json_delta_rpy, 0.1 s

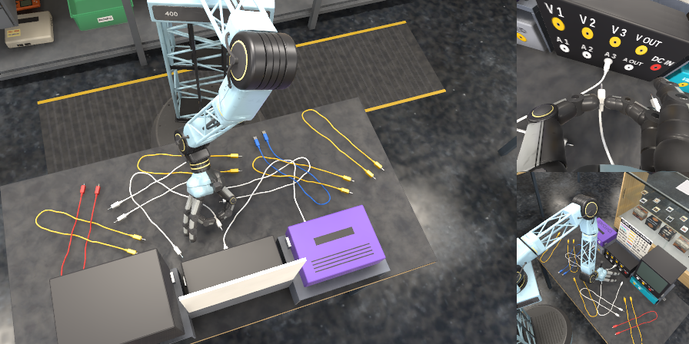R 681 83 58, 72 28 -63, 46 -87 15, 6, tips 0 -18 157, 30 95 176, 0 12 160, -30 94 177. Base. Camera 1095 137 1374, -41 5 -91, 0 100 6

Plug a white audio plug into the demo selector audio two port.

{"arm": {"position": {"x": 5.6, "y": 17.9, "z": -4.4}, "rotation": {"roll": -0.1, "pitch": 0.2, "yaw": -3.0}, "grip": 0.00, "thumb": {"thumb_x": 0.0, "thumb_y": 2.1, "thumb_z": -1.5}, "middle": {"middle_x": 0.0, "middle_y": -2.5, "middle_z": -2.5}}}
